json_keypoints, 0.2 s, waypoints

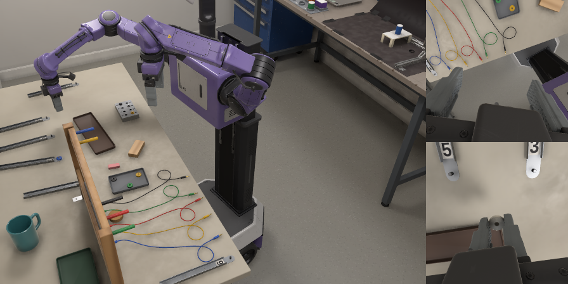R 541 -436 91, 0 1 -100, -9 -100 -1, 21. L 393 177 417, 0 0 -100, -70 -71 0, 94. Base. Camera 962 1199 1169, -47 -61 -64, -79 62 0
{"right": {"points": [540.7, -436.9, 210.9, 542.3, -415.5, 91.1, 538.8, -456.1, 90.7]}, "left": {"points": [392.4, 176.6, 536.7, 352.6, 136.1, 416.7, 432.6, 217.3, 416.8]}, "base": [0.0, 0.0, 0.000]}

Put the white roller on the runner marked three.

{"right": {"points": [570.2, -491.7, 195.6, 573.2, -476.5, 75.6, 568.1, -506.9, 75.6]}, "left": {"points": [392.8, 177.0, 536.6, 352.9, 136.5, 416.5, 432.9, 217.7, 416.6]}}
